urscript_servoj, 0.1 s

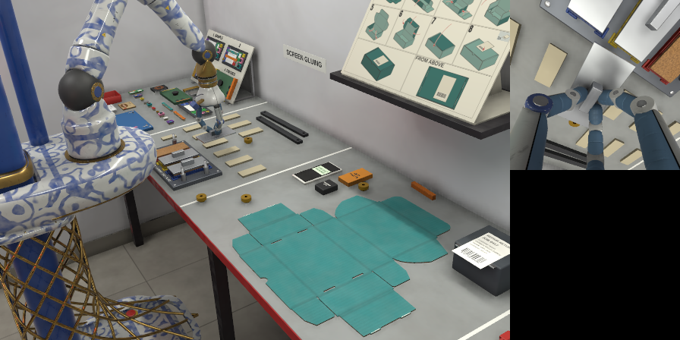R joints -37 38 -25 116 28 32 -102, 459 117 99, 1 0 -100, -8 100 -1, 13, tips 0 -19 147, 10 7 145, -11 7 145. Torso joints 558. Base. Camera -168 -1414 808, 39 79 -47, 87 -48 -7
servoj([-0.6514, 0.6547, -0.4376, 2.0190, 0.4906, 0.5593, -1.7728])
rq_move(231)
set_thumb([0.000, -0.019, 0.147])
set_index([0.010, 0.007, 0.145])
set_middle([-0.011, 0.007, 0.145])
set_torso([0.558])
set_base([0.000, 0.000, 0.0000])

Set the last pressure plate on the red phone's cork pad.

servoj([-0.7921, 0.6111, -0.4645, 2.1196, 0.5174, 0.5198, -1.6849])
rq_move(255)
set_thumb([0.000, -0.011, 0.143])
set_index([0.011, 0.002, 0.144])
set_middle([-0.011, 0.003, 0.144])
set_torso([0.557])
set_base([0.000, 0.000, 0.0001])
